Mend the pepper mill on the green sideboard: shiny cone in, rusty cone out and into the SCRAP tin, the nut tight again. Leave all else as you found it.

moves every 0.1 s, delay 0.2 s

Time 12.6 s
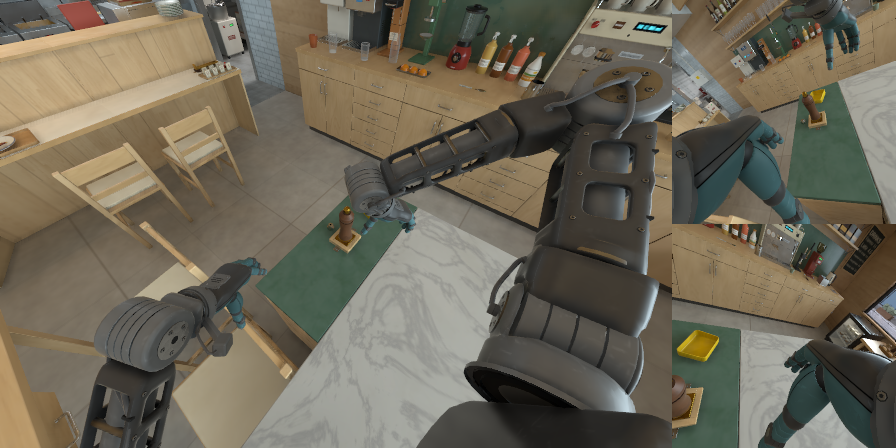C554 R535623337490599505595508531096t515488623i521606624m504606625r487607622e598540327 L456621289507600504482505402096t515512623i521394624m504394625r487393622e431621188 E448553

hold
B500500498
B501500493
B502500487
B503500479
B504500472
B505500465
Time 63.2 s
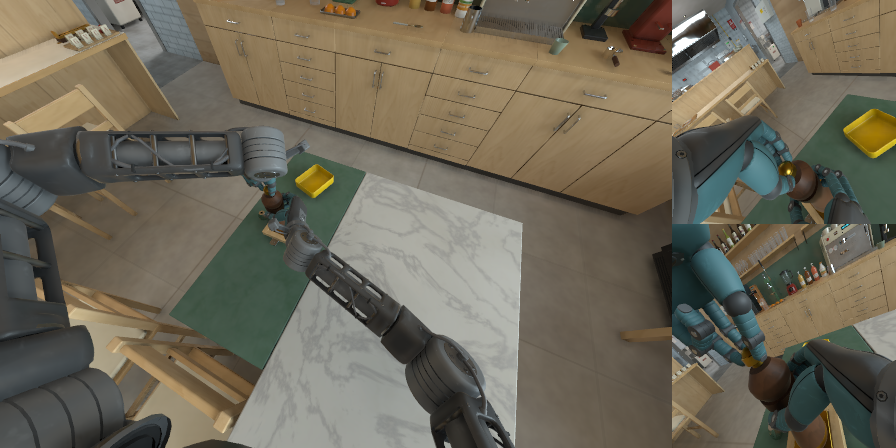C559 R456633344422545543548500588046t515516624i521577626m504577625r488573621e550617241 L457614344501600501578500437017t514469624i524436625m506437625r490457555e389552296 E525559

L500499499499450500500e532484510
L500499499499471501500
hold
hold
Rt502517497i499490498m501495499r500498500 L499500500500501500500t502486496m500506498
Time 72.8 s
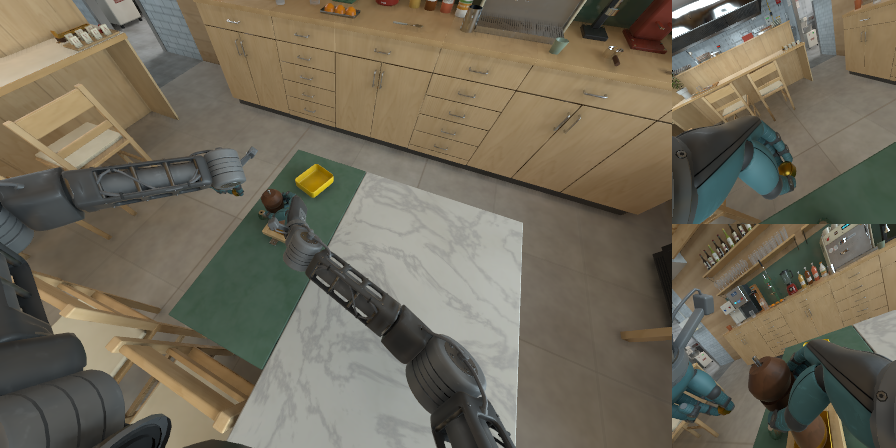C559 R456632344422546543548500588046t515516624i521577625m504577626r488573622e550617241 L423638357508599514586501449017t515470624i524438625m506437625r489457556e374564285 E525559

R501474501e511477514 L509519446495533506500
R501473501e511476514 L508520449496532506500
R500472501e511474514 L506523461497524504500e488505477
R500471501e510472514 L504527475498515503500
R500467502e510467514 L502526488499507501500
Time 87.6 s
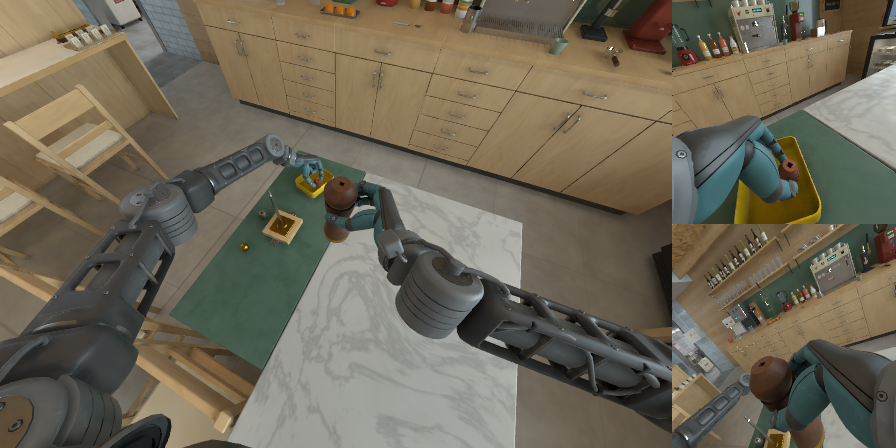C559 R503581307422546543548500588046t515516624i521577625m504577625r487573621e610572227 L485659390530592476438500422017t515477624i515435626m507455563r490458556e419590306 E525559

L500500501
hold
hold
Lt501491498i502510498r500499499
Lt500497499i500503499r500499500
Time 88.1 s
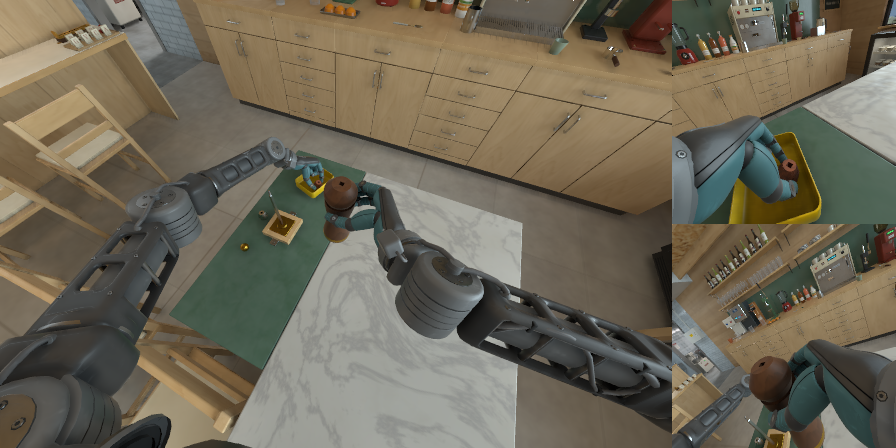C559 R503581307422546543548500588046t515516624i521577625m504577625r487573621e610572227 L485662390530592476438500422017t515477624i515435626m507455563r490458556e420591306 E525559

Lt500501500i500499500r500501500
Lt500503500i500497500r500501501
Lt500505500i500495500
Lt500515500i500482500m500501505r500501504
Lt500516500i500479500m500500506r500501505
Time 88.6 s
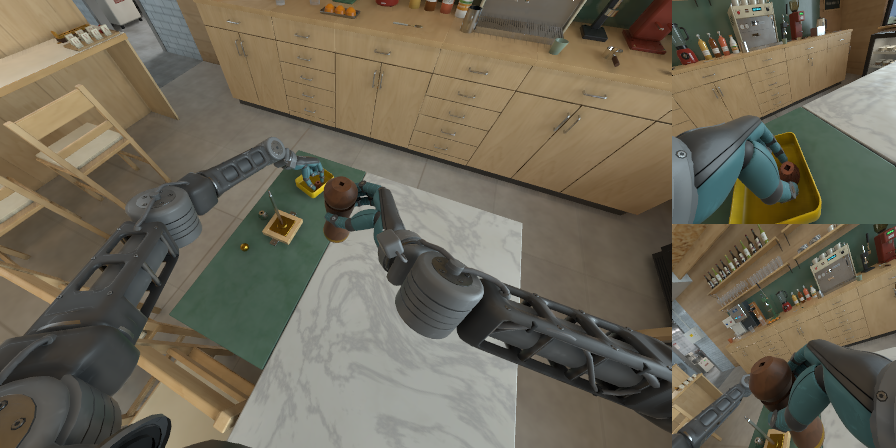C559 R503581307422546543548500588046t515516624i521577625m504577625r487573621e610572227 L485662390530592476438500422020t515479624i515433626m507455563r490458557e420591306 E525559

Lt500511500i500485499m500500506r500502506
Lm500500506r500501505
Lm500501505r500500504
L500498500
L500490500
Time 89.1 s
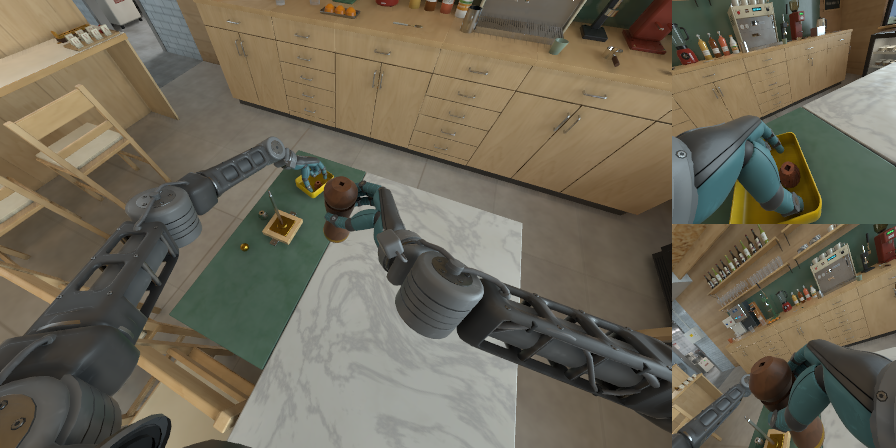C559 R503581307422546543548500588046t515516624i521577625m504577625r487573621e610572227 L485662390530592476438500422046t515495625i515412625m507456572r490460564e420591306 E525559

L500480500r500500501e489486501
L498472500e486483502
L495471498500500499500e481484499
L485476493499499498500e472486495
L473482488498498497500
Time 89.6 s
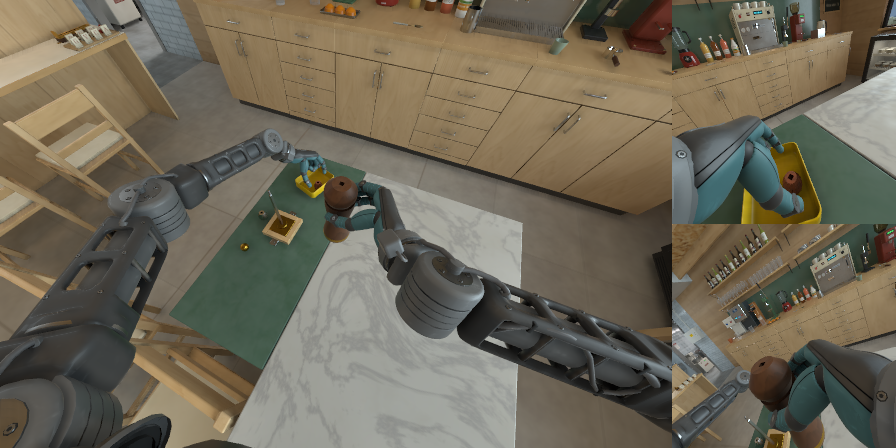C559 R503581307422546543548500588046t515516624i521577625m504577625r487573621e610572227 L484653390530592476438500422046t515495625i515412625m507456574r490460566e416586306 E525559

L460490482497496496500
L452496478496495495500
L448500476496495495500
L448500476496496495500
L448499476496496495500
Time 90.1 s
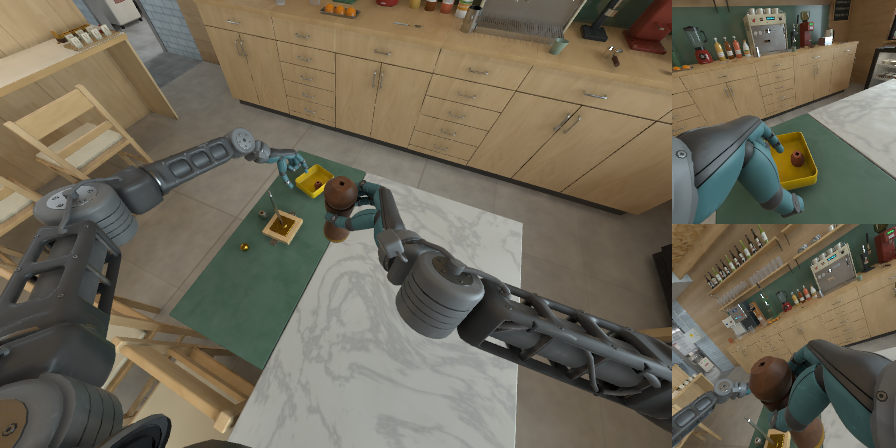C559 R503581307422546543548500588046t515516624i521577625m504577625r487573621e611572227 L466646382538589474443500418046t515495625i515412625m506456574r490460566e395581300 E525559

L448499477497496495500
Rt500517497i499491499r501498500 L448500477497495494500
L449501476496495494500
L455506475496496495500
L465511476497496496500
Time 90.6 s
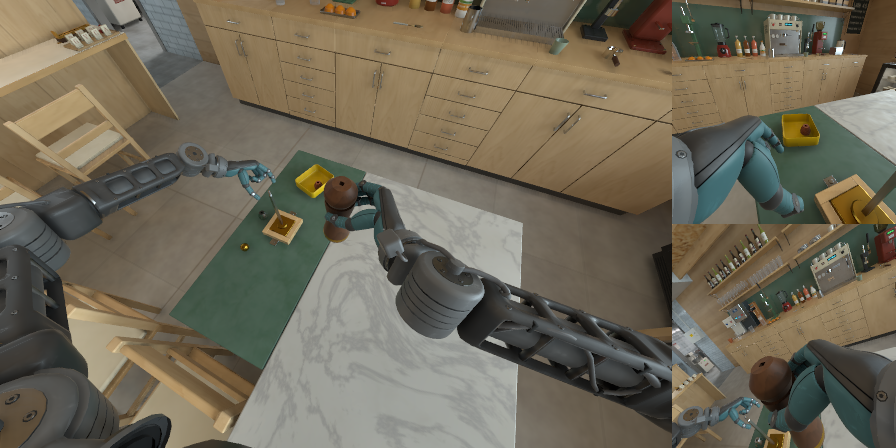C559 R503581307422546543548500588046t515516624i521577625m504577625r488573622e611572227 L439646369549583474451501413046t515495625i515412625m507456574r490460566e374578284 E525559

L484516482498498497500
L500517489
L505511496
L502504499
hold
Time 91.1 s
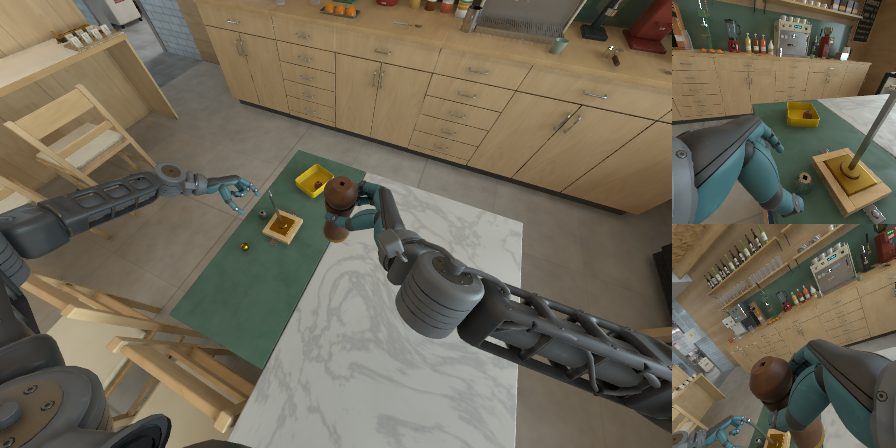C559 R503581307422546543548500588046t515516624i520577626m504577626r488573622e610572227 L429652360554579473454500411046t515495625i515412625m507456574r490460566e367575275 E525559

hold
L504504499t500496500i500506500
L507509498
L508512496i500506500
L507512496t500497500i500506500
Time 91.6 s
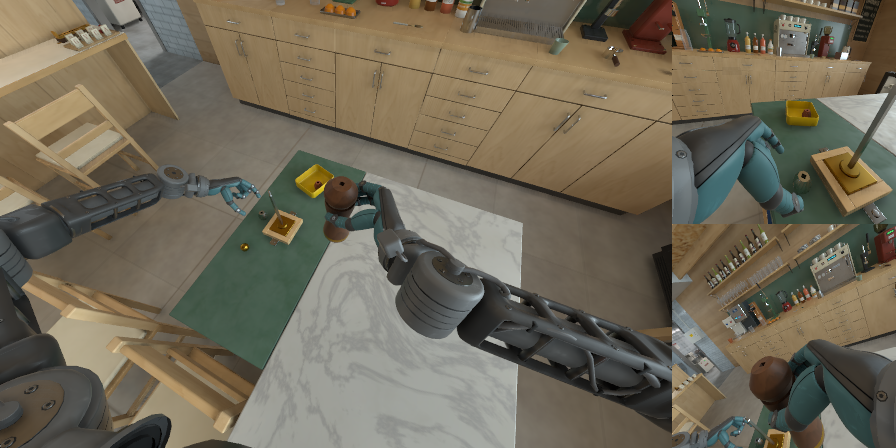C559 R503581307422546543548500588046t515516624i520577626m504577626r488573622e610572227 L430653359554580472454500411042t515493625i515415625m507456574r490460566e367576276 E525559

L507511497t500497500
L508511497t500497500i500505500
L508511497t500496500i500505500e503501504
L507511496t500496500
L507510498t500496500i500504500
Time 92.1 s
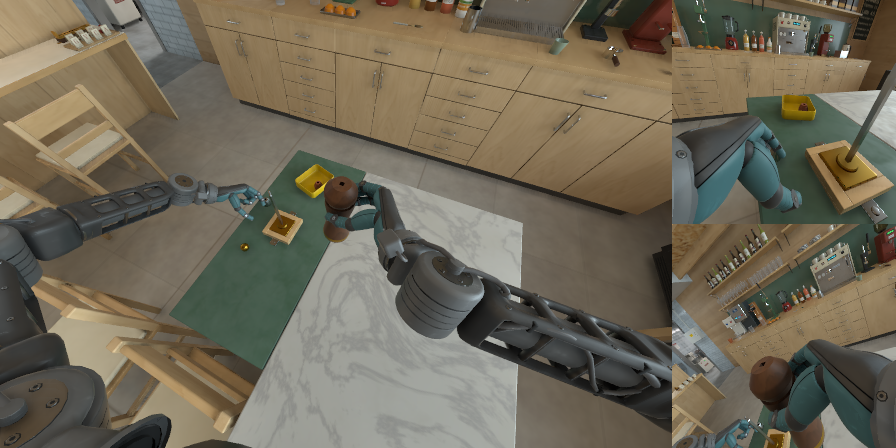C559 R503581307422546543548500588046t515516624i520577626m504577626r488573622e610572227 L434660357554580472454500411034t515488625i515423625m507456574r490460566e368578277 E525559

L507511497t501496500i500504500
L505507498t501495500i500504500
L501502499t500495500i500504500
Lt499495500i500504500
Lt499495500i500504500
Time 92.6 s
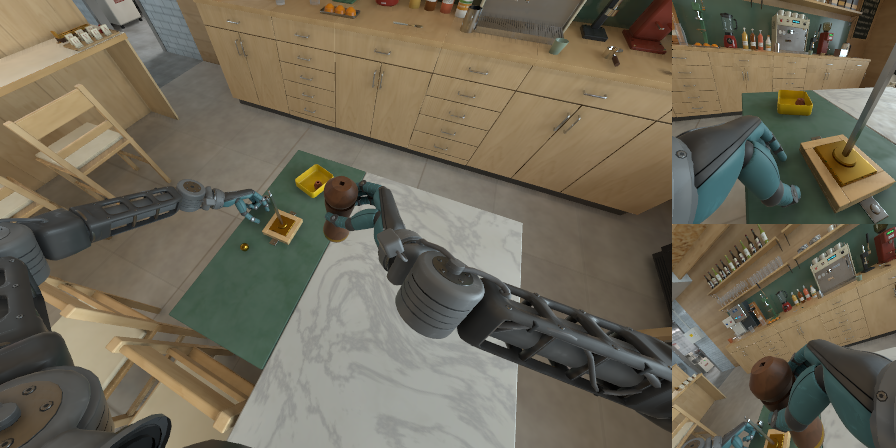C559 R503581307422546543548500588046t515516624i520577626m504577626r488573622e610572227 L437664356554580472454500411025t516483625i515429625m507456574r490460566e370579279 E525559

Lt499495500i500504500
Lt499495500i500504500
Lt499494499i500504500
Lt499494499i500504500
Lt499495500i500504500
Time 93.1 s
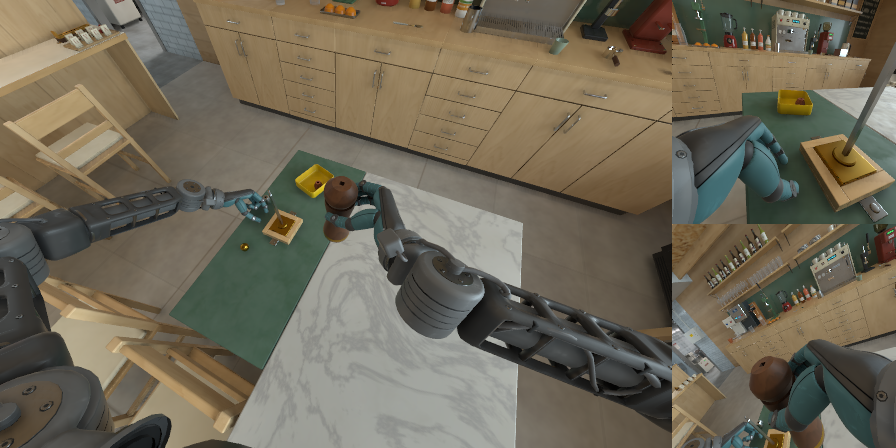C559 R503581307422546543548500588046t515516624i520577626m504577626r488573622e610572227 L437664356554580472454500411016t516477625i515435625m507456574r490460566e370579278 E525559

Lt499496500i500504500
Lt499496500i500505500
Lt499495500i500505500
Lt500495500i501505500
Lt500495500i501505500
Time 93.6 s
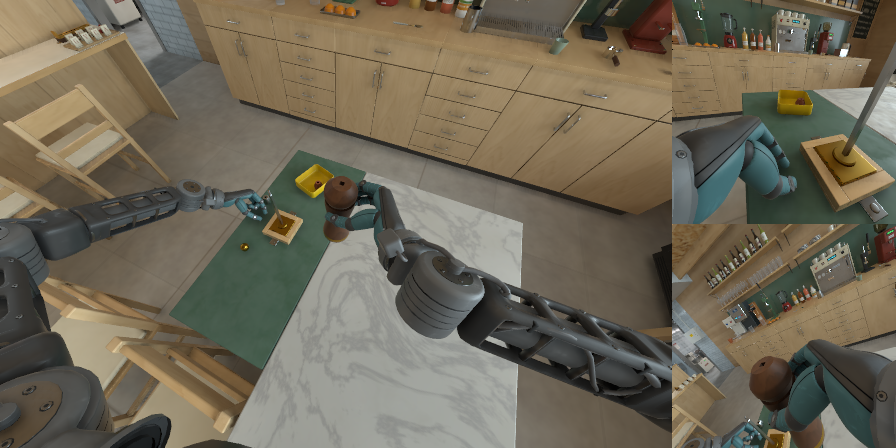C559 R503581307422546543548500588046t515516624i520577626m504577626r488573622e610572227 L437664356554580472454500411007t516471624i516441625m507456574r490460566e370579278 E525559

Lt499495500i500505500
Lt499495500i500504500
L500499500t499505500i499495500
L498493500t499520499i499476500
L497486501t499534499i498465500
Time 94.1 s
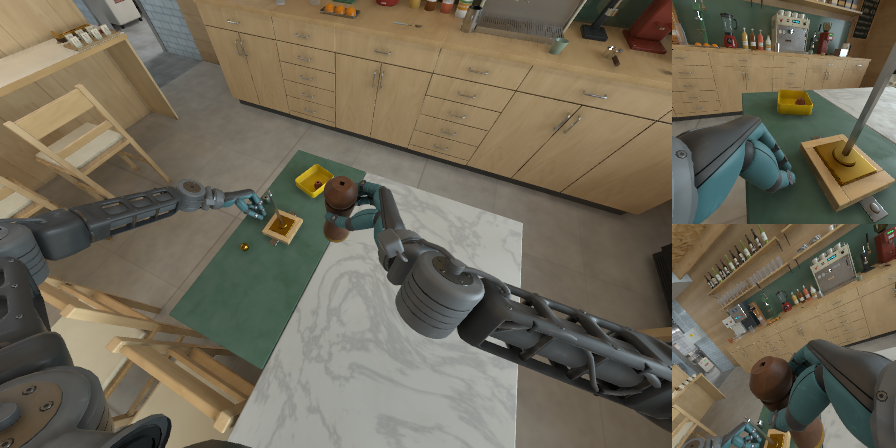C559 R503581307422546543548500588046t515516624i520577626m504577626r488573622e610572227 L437664356554580472454500411000t516463625i516448626m507456574r490460566e370579278 E525559

L496483502t500526499i499471499
L496483502t500514500
L495483502t500503500
L495484504
L495487509500499500500
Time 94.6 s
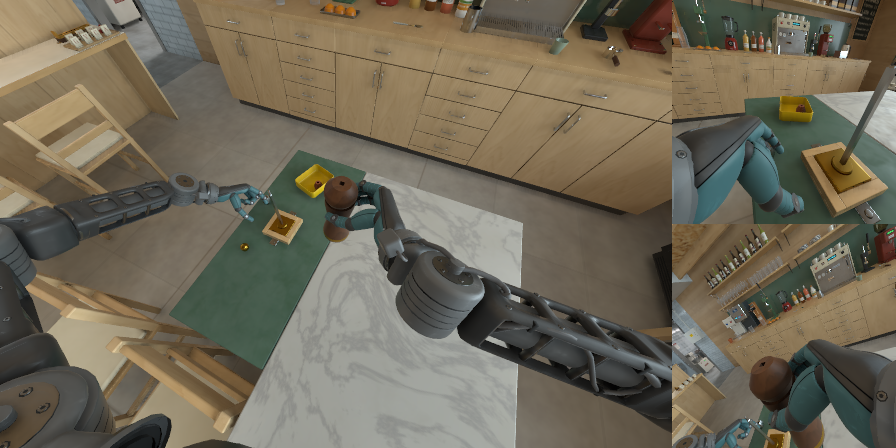C559 R503581307422546543548500588046t515516624i520577626m504577626r488573622e610572227 L435657357554580473454500411046t515495624i515413625m507456574r490460566e368577277 E525559

L495491513500498500500
L496495514500497500500
L496498515500497500500
L496500515500498500500
L496500516500498500500
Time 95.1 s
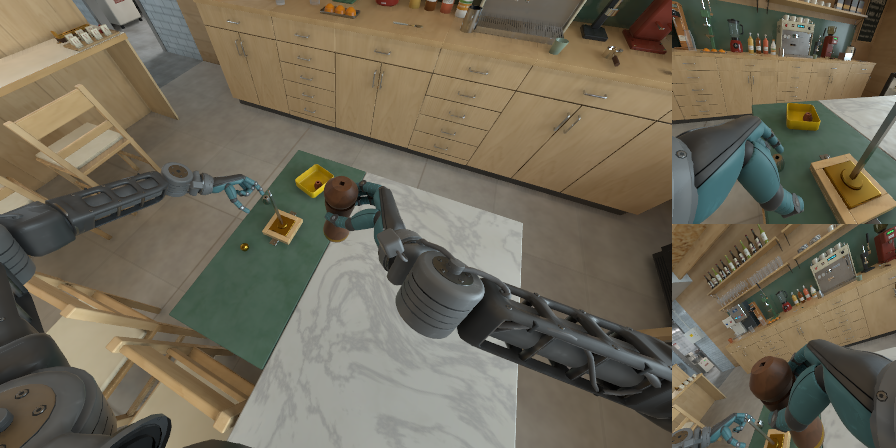C559 R503581307422546543548500588046t515516624i520577626m504577626r488573622e610572227 L432652362555580474457500410046t515495624i515412625m507456574r490460566e368576277 E525559

L496500516501497500500
L496500516501497500500
L496500515500498500500
L497500515500498500500
L497500514500498500500
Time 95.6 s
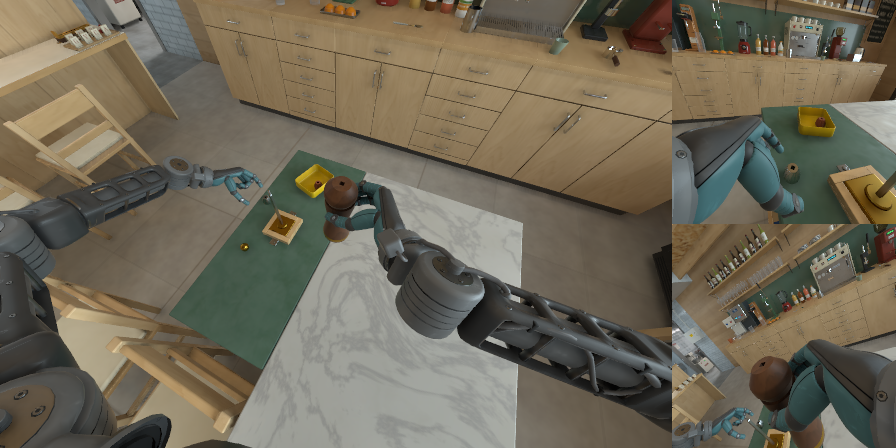C559 R503581307422546543548500588046t515516624i520577626m504577626r488573622e610572227 L430652371556580477461501408046t515495624i515412625m507456574r490460566e371578280 E525559

Rt502516497i500491499 L497500512500498500500
L498499507
hold
L500500500
hold
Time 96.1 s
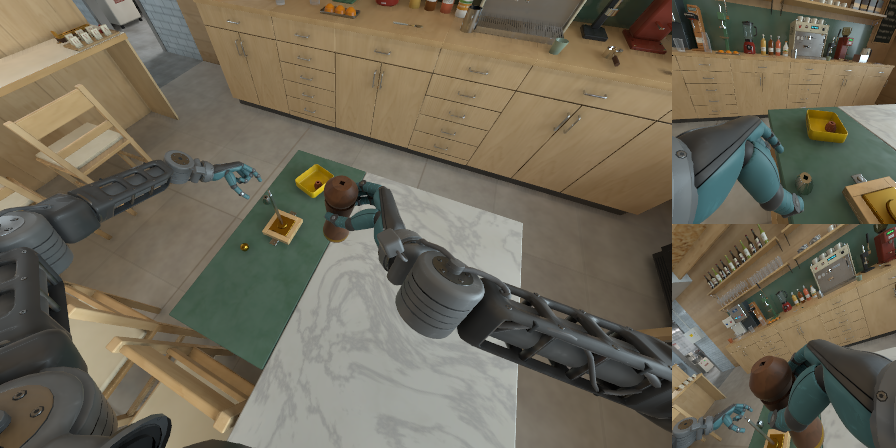C559 R503581307422546543548500588046t516516624i521577626m504577626r488573622e610572227 L429651376556580478464500407046t515495624i515412625m507456574r490460566e374580284 E525559

L501501500t500495500i500506500
L504506499
L507510497t500495500i500506500
L509512497t500496500i500505500
L508512497t500496500i500505500
Rt500516497 L508513497t500496500i500505500
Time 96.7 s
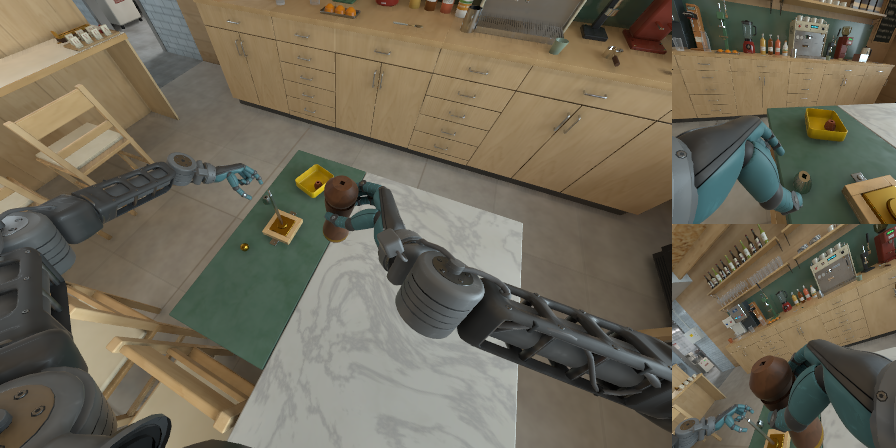C559 R503581307422546543548500588046t516516624i521577626m504577626r488573622e610572227 L430654376556580478464500407038t515490624i515418625m507456574r490460566e375581284 E525559

L508512497t500496500i500505500
L509512497t500496500i500505500
L508512497t500496500i500505500e502509498
L508512497t500496500i500505500e502510498
L507511497t500496500i500505500e502508499
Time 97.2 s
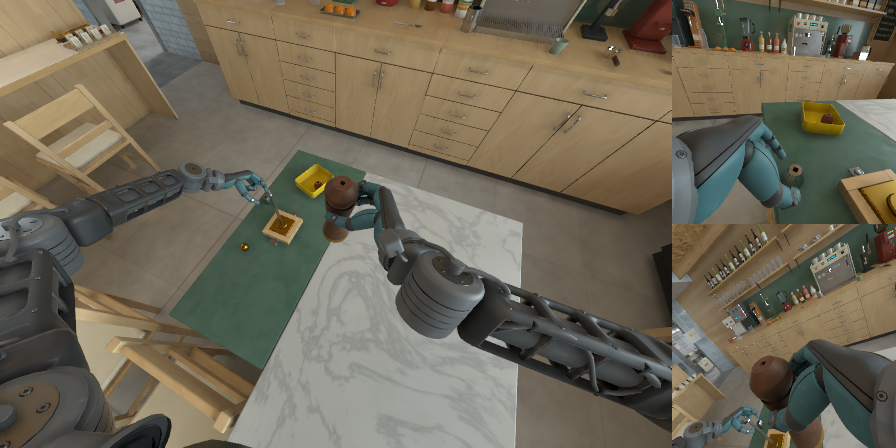C559 R503581307422546543548500588046t515516624i521577626m504577626r488573622e610572227 L435660374556580478463500407029t515485624i515425625m507456574r490460566e376584285 E525559

L504506499t500496500i500505500
L501502500t500496500i500505500
Lt499495500i500505500
Lt499495500i500505500
Lt499494500i500503500
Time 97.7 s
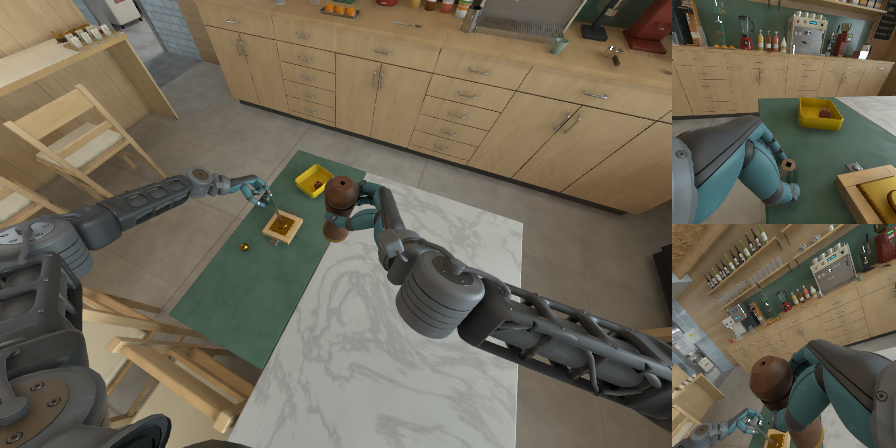C559 R503581307422546543548500588046t515516624i521577626m504577626r488573622e610572227 L437664373556580478464500407021t516480625i515432625m507456574r490460566e377587285 E525559

Lt499495499i501504499
Lt499491498i501508498m500500498r500500498
Lt500488497i502512496m500500497r500500497
Lm500500497
Lt500487497i502512497m500500497r500500497
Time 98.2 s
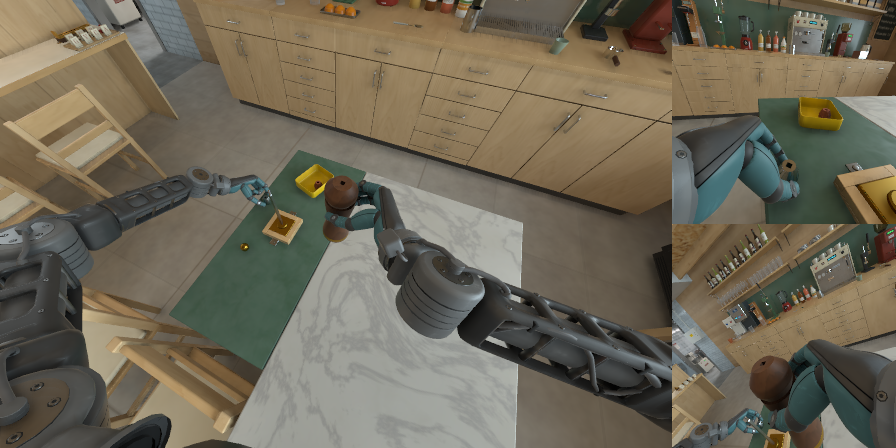C559 R503581307422546543548500588046t515516624i521577626m504577626r488573622e611572227 L437664373556580478464500407017t516478625i515435625m507456573r490459565e377587285 E525559

Lt499487497m500500497r500500497
Lm500500497
Rt499516498i501491499 L500498500m500500497r500500497
L500489500
L499480500500498499500t500489498i501510497m500500497r500499497
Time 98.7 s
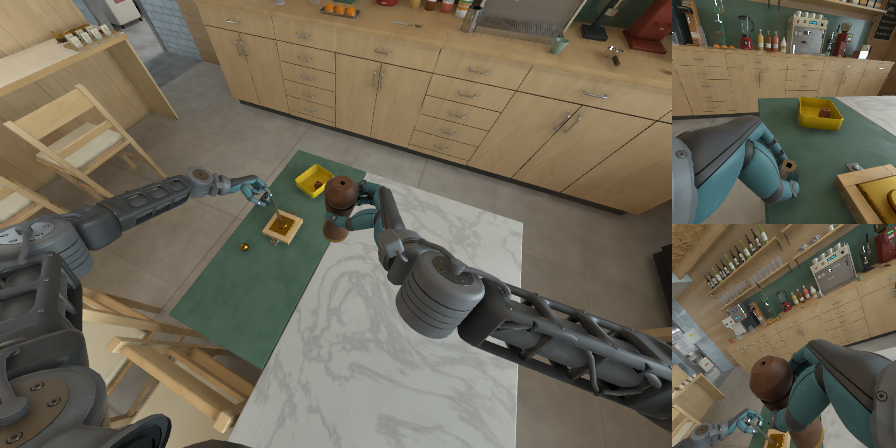C559 R503581307422546543548500588046t515516624i521577626m504577626r488573622e611572227 L437664373556580478464500407017t516477624i516436625m507456568r490459561e377587285 E525559

L495479499499494497500t501493499i500507498m500500497
L492485496498489494500m500499498r500499499
L496493492498484492500t501492499i501508498r500499500
L502494491499483494500t501490499i501509498
Rt502517497i499492499 L513481493500493501500t501489498i501510497r500499499
